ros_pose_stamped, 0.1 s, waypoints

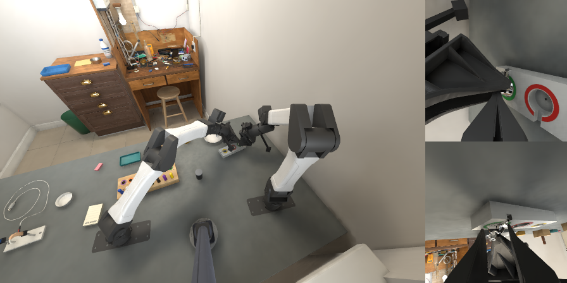R 383 -273 33, 34 64 -68, -88 48 1, 32. L 384 -262 40, 2 -83 -56, 2 56 -83, 0. Camera -84 -15 642, 63 -13 -76, -20 -98 0
right_pose: {position: {x: 0.3827, y: -0.2730, z: 0.0331}, orientation: {x: -0.465, y: 0.791, z: 0.208, w: 0.339}}
right_gripper: {position: 0.0320}
left_pose: {position: {x: 0.3840, y: -0.2625, z: 0.0404}, orientation: {x: 0.005, y: 0.883, z: -0.469, w: 0.016}}
left_gripper: {position: 0.0000}

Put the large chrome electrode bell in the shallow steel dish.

right_pose: {position: {x: 0.3827, y: -0.2732, z: 0.0331}, orientation: {x: -0.464, y: 0.791, z: 0.208, w: 0.339}}
right_gripper: {position: 0.0267}
left_pose: {position: {x: 0.3840, y: -0.2625, z: 0.0404}, orientation: {x: 0.014, y: 0.883, z: -0.469, w: 0.014}}
